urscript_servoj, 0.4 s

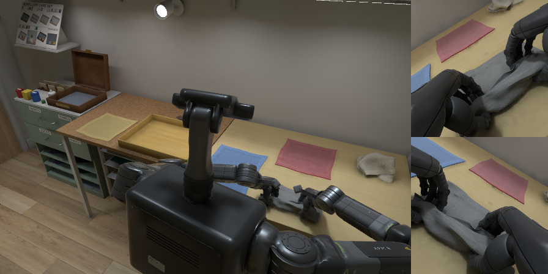R joints 87 55 -99 110 51 -37 60, 520 -156 769, -1 26 -96, 96 28 6, 34, tips 16 25 123, 21 74 125, 4 74 124, -12 79 122, -27 74 109. L joints 63 20 -72 107 23 -77 78, 502 -43 770, 4 -26 -96, -100 7 -7, 26, tips 16 -29 123, 21 -70 125, 4 -71 124, -13 -68 121, -27 -70 109. Torso joints 199. Base. Camera -337 -272 1602, 71 46 -54, 54 -84 -1
servoj([1.5137, 0.9656, -1.7291, 1.9137, 0.8979, -0.6515, 1.0534]) # right
rq_move(165) # right
set_thumb([0.016, 0.025, 0.123]) # right
set_index([0.021, 0.074, 0.125]) # right
set_middle([0.004, 0.074, 0.124]) # right
set_ring([-0.012, 0.079, 0.122]) # right
set_little([-0.027, 0.074, 0.109]) # right
servoj([1.0916, 0.3528, -1.2626, 1.8616, 0.4067, -1.3504, 1.3666]) # left
rq_move(185) # left
set_thumb([0.016, -0.029, 0.123]) # left
set_index([0.021, -0.070, 0.125]) # left
set_middle([0.004, -0.071, 0.124]) # left
set_ring([-0.013, -0.068, 0.121]) # left
set_little([-0.027, -0.070, 0.109]) # left
set_torso([0.199])
set_base([0.000, 0.000, 0.0000])

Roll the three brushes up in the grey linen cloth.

servoj([1.5049, 0.9811, -1.7248, 1.9343, 0.8688, -0.6546, 1.0669]) # right
rq_move(174) # right
set_thumb([0.016, 0.025, 0.124]) # right
set_index([0.021, 0.070, 0.125]) # right
set_middle([0.004, 0.071, 0.126]) # right
set_little([-0.027, 0.070, 0.109]) # right
servoj([1.0840, 0.3567, -1.2688, 1.8831, 0.3890, -1.3631, 1.3761]) # left
set_thumb([0.015, -0.027, 0.124]) # left
set_index([0.021, -0.066, 0.125]) # left
set_middle([0.004, -0.070, 0.125]) # left
set_ring([-0.013, -0.064, 0.121]) # left
set_little([-0.027, -0.068, 0.109]) # left
set_base([0.000, 0.000, -0.0002])
